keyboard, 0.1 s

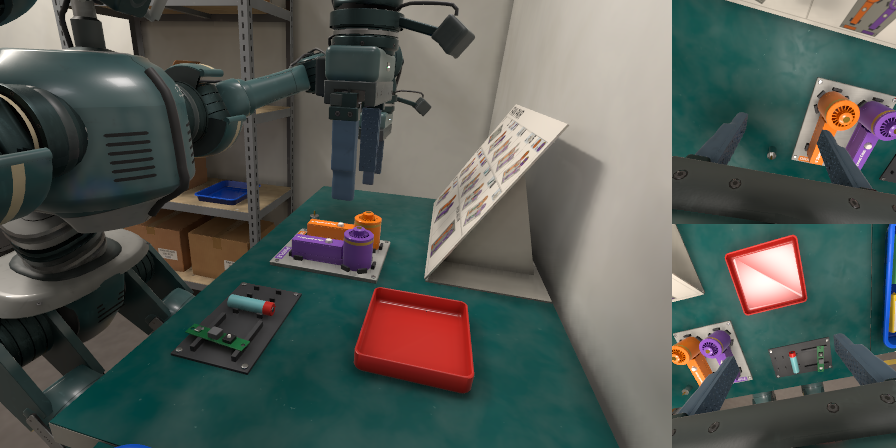R 27 98 396, 0 100 0, -27 0 -96, 110. L 81 183 739, 0 100 0, -27 0 -96, 81. Base. Camera 1114, 1 37 93, 100 -4 0

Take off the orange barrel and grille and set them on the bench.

L> a2 f8 s19 x19
